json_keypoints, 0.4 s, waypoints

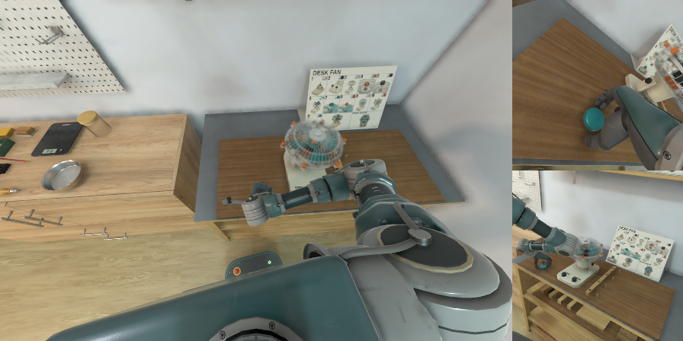R 369 -86 24, 2 -2 -100, 91 -42 3, 62, tips 15 8 124, 24 85 126, 6 85 126, -10 40 67, -21 39 60. Base. Head -14 60. Camera 117 -19 725, 48 -11 -87, -23 -97 0
{"arm": {"points": [366.0, -82.9, 144.3, 331.5, -68.4, 23.1, 405.9, -102.9, 25.6], "thumb": [14.6, 8.3, 124.3], "index": [23.7, 85.4, 125.5], "middle": [6.3, 85.2, 125.5], "ring": [-10.0, 40.2, 66.5], "little": [-20.9, 38.8, 59.9]}, "base": [0.0, 0.0, 0.000], "head": [-0.236, 1.052]}

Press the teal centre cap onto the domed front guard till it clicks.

{"arm": {"points": [366.0, -84.0, 143.7, 332.8, -70.0, 22.6, 404.5, -103.2, 24.9], "thumb": [15.7, 11.3, 124.3], "index": [23.7, 83.4, 125.5], "middle": [6.3, 82.2, 125.6], "ring": [-10.1, 40.1, 66.4], "little": [-21.2, 38.8, 59.7]}, "base": [0.0, -0.1, 0.000]}
